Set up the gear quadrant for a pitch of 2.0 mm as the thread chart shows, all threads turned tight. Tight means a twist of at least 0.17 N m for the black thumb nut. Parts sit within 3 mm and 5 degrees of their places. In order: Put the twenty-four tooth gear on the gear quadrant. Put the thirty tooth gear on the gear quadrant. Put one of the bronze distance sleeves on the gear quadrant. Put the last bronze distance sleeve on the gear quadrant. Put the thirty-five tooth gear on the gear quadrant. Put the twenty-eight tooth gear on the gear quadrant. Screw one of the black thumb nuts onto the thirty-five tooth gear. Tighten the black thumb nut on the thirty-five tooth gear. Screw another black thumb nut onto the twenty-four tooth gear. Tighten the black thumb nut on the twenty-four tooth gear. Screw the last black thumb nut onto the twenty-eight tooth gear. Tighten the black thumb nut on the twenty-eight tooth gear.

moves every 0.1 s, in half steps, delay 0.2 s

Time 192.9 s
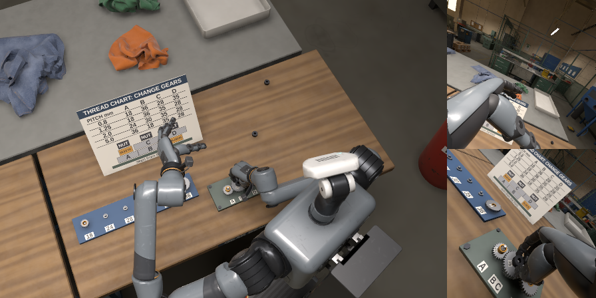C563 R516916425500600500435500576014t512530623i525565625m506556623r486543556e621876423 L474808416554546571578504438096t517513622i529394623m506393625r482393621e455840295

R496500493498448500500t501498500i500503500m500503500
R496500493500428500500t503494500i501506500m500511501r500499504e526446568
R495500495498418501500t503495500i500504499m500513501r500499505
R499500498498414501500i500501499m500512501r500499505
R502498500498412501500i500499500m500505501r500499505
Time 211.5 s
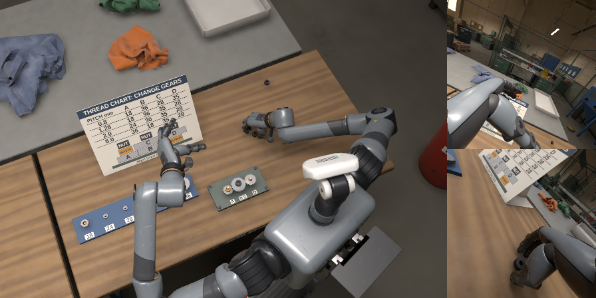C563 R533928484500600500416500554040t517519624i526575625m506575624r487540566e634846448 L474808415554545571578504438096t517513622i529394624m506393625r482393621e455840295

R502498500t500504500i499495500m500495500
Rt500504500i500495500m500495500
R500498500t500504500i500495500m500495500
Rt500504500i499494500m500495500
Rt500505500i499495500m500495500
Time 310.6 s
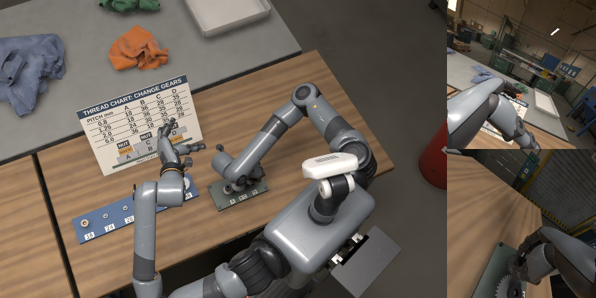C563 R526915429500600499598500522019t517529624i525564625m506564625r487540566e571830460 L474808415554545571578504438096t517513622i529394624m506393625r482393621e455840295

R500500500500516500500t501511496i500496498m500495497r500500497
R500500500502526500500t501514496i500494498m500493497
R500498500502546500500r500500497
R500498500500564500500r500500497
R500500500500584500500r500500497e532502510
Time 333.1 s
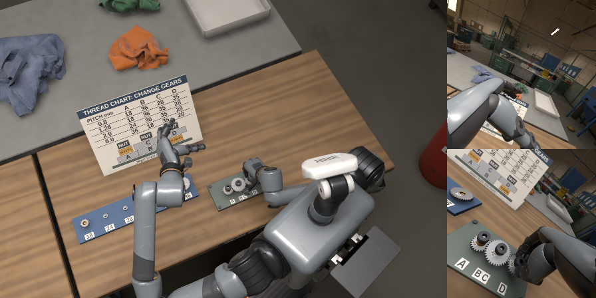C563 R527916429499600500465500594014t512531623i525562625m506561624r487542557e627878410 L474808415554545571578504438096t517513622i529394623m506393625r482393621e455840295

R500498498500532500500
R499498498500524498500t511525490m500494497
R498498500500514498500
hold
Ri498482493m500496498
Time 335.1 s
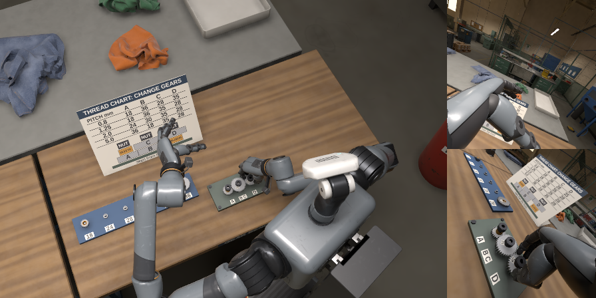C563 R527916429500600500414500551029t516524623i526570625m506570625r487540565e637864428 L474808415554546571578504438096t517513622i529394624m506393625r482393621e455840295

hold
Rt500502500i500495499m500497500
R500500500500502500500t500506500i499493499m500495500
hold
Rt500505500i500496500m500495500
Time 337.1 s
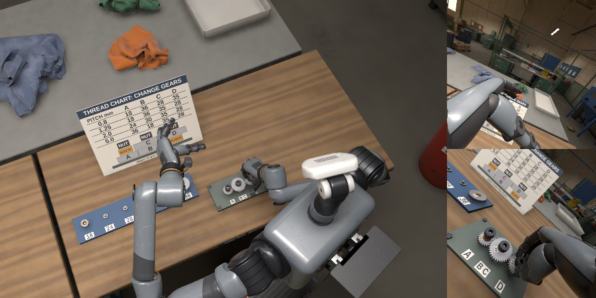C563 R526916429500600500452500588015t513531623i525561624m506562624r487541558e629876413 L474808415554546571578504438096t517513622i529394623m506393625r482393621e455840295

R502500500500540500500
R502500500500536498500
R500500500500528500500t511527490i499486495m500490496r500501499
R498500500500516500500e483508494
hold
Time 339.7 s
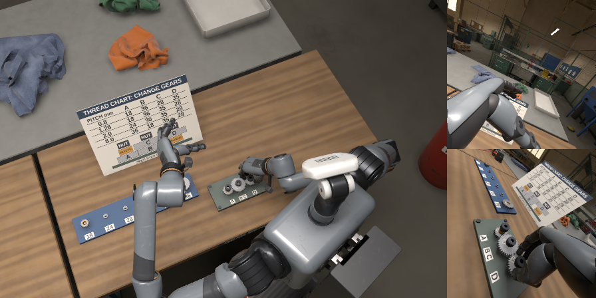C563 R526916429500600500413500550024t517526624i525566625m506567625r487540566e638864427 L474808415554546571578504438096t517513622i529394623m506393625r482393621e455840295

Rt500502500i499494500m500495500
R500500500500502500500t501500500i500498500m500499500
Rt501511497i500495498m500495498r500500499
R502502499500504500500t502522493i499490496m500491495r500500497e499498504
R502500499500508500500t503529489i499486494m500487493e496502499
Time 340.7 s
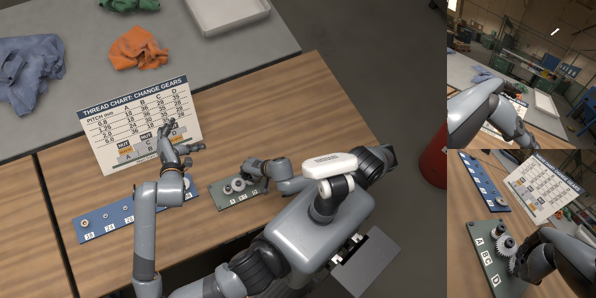C563 R526916429500600499424500565015t515530623i525560624m506563624r487541561e636869423 L474808415554545571578504438096t517513622i529394624m506393625r482393621e455840295

R503500503500540500500t505523492i499489496m500487494r500501497
R505500503502540500500t506526491i499488496m500485494
R505500503502540499500t507527490i499488495m500485493r500501498
R505500503500540498500t508527490r500501498e466524471
R505500503500540498500t509527490
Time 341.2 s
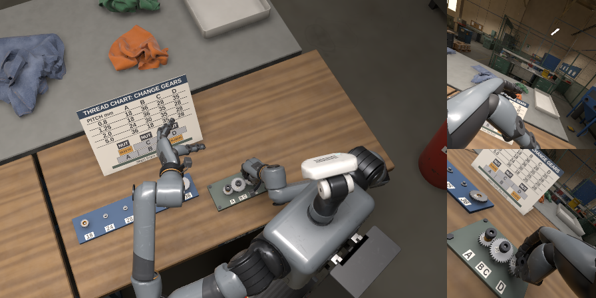C563 R526916429499600500449500586014t513531623i525560624m506563625r487541558e631875414 L474808415554545571578504438096t517513622i529394623m506393625r482393621e455840295

R505500503500540498500
R506498501500538498500
R504498501500530500500
R504500501500518500500t511527490m500486494r500501500
hold
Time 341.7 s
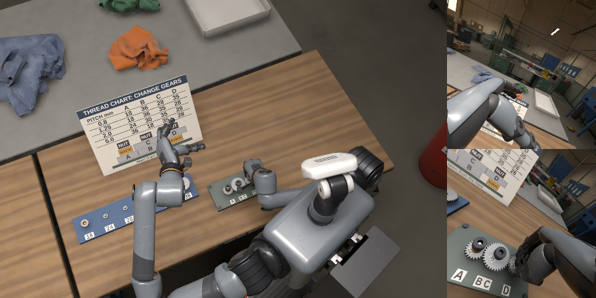C563 R526916429500600500481500598015t512531623i525560624m506563624r486542556e622881406 L474808415554545571578504438096t517513622i529394623m506393625r482393621e454840295

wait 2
Rt505520493i499491497m500489495
Rt501507498i500497499m500496498
Rt500499500i500501500m500501500
Rt500499500i500501500m500501500
Rt500498500i500502500m500501500
Rt500498500i500501500m500502500
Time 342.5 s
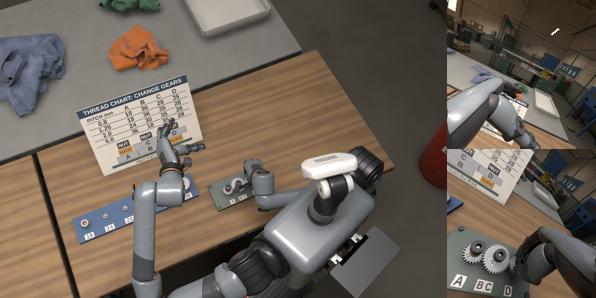C563 R526916429500600500486500599017t517529623i525561624m506565625r486543556e620882404 L474808415554545571578504438096t517513622i529394624m506393625r482393621e454840295

Rt500496500i500503500m500504500
Rm500503500
Rt500498500i500502499
Rr500499502
Ri500501500r500498506
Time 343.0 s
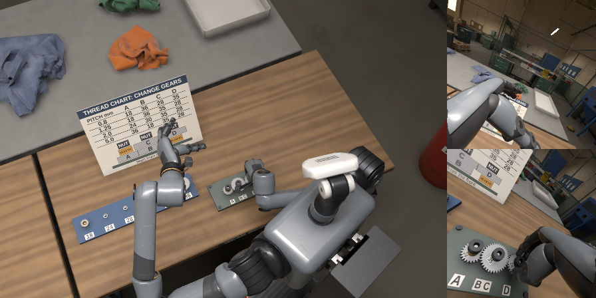C563 R527916429500600500486500599026t517525623i525566624m506568625r486543556e620882404 L474808415554546571578504438096t517513622i529394624m506393625r482393621e454840295

R500498500t500501500i500502501r500497506
R500496500r500498506
R500484500r500499505
R500468500500502500500
R500454502501510502500e485504502
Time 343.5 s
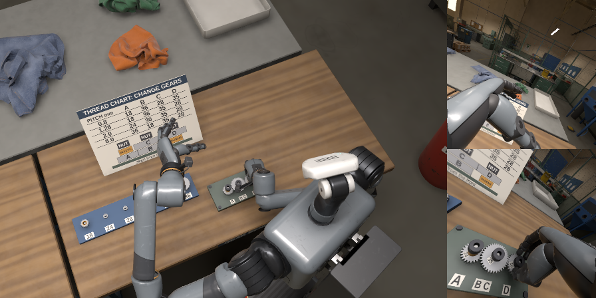C563 R527915429500600500486500599026t517526623i525568625m506568625r487540564e620882404 L474808415554546571578504438096t517513622i529394623m506393625r482393621e454840295

R500446502503518505500
R500444506504524509500
R501446511505530512500e473510468
R502448515507532514500e472510456
R503452521508530518500e477506467
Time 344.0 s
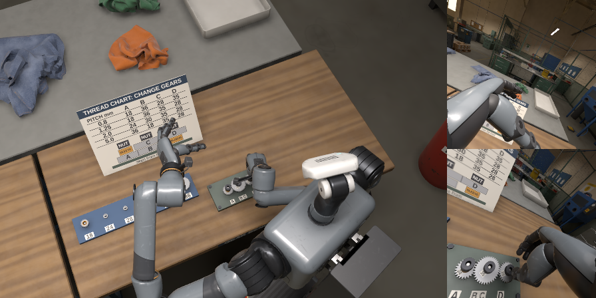C563 R527901431494600503504498600026t517526623i525568625m506568625r487540566e614884400 L474808415554546571578504438096t517513622i529394623m506393625r482393621e455840295

R503456530509528521500
R505460538511528521500
R505464545512528519500
R506468549514526520500
R509470554517526521500
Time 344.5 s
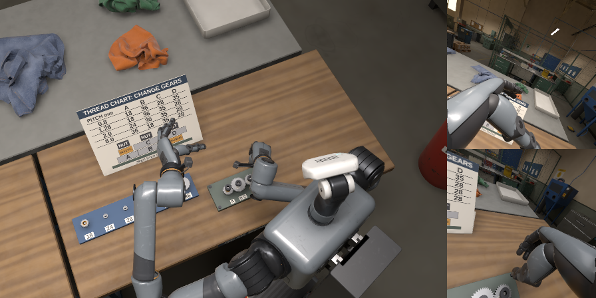C563 R527889440478596515532493595026t517526623i525568625m506568625r487540566e610885396 L474808415554546571578504438096t517513622i529394623m506393625r482393621e455840295

R514472559518526519500
R520470569517526515500e497498520
R528466579514524510500e491498529
R535458581509522506500e488498530
R543454575503518503500e486498530
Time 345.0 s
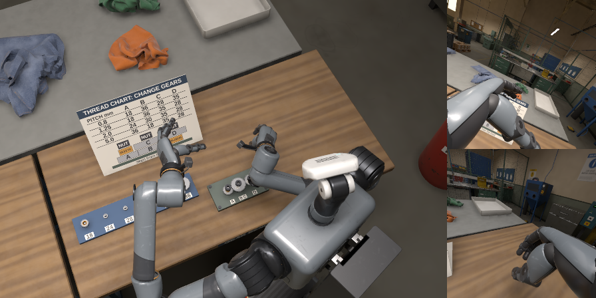C563 R531881456469589533553487584026t517526623i525568625m506568625r487540566e609885398 L474808415554545571578504438096t517513622i529394623m506393625r482393621e455840295

R546458555500512500500e496496524
R543468534500506500500
R527480515
hold
hold
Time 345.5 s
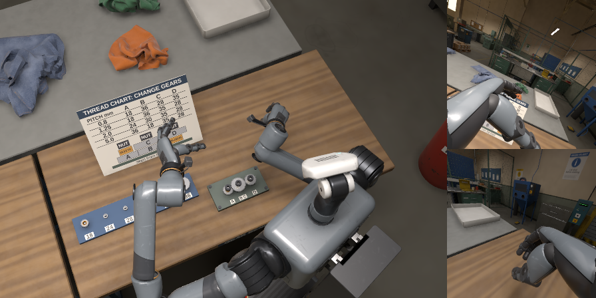C563 R542872471471588538562487577026t517526623i525568625m506568625r487540566e608884404 L474808415554546571578504438096t517513622i529394623m506393625r482393621e455840295

hold
hold
R502500500
hold
R502500500
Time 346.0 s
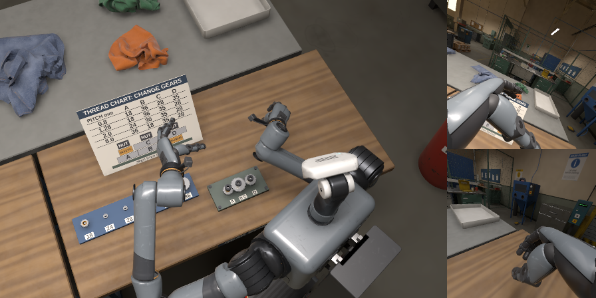C563 R542871471472588539562486577026t517526623i525568625m506568625r487540566e608884404 L474808415554546571578504438096t517513622i529394623m506393625r482393621e455840295

hold
hold
hold
hold
hold
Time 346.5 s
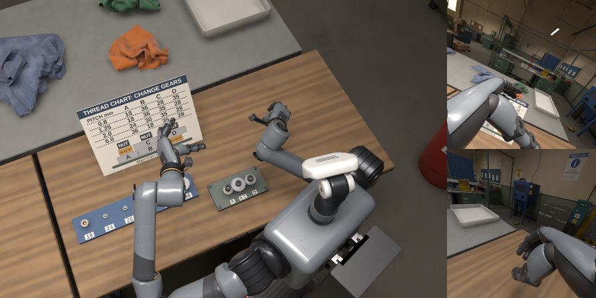C563 R542871471472588539562486577026t517526623i525568625m506568625r487540566e608884404 L474808415554546571578504438096t517513622i529394623m506393625r482393621e455840295

hold
hold
hold
hold
hold
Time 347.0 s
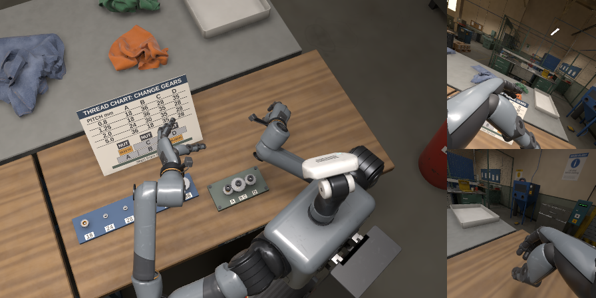C563 R542871471472588539562486577026t517526623i525568625m506568625r487540566e608884404 L474808415554546571578504438096t517513622i529394624m506393625r482393621e455840295

done
